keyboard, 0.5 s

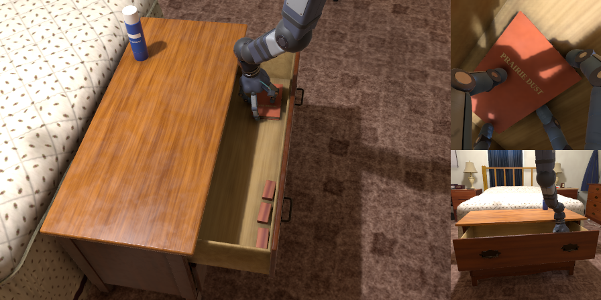R 63 1133 1077, 19 98 8, -97 17 18, 59, tips 0 -43 147, 74 0 146, 0 32 147, -82 0 146. Base. Camera 1158, -4 80 60, 100 5 0

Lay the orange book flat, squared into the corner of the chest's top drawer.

> d18 w23 k1 l1 x1 index -4 -1 1 middle 0 -1 -1 ring 5 0 0
